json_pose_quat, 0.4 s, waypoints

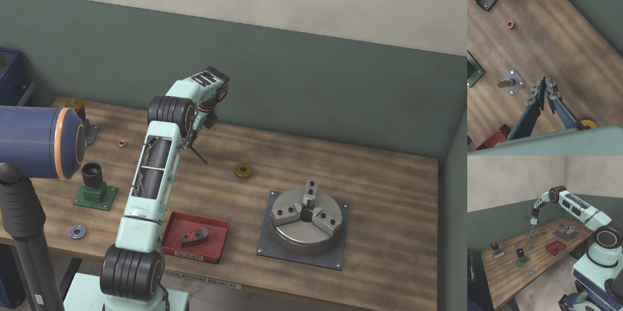R 697 40 94, 7 29 -96, 88 -47 -8, 5. Base. Camera -752 -324 1592, 68 11 -72, 18 -98 3
{"arm": {"position": [0.697, 0.040, 0.094], "rotation": [0.108, -0.850, -0.505, -0.103], "gripper": 0.005}, "base": [0.000, 0.000, 0.000]}

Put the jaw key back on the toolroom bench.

{"arm": {"position": [0.714, 0.065, 0.054], "rotation": [0.175, -0.867, -0.463, -0.058], "gripper": 0.000}}
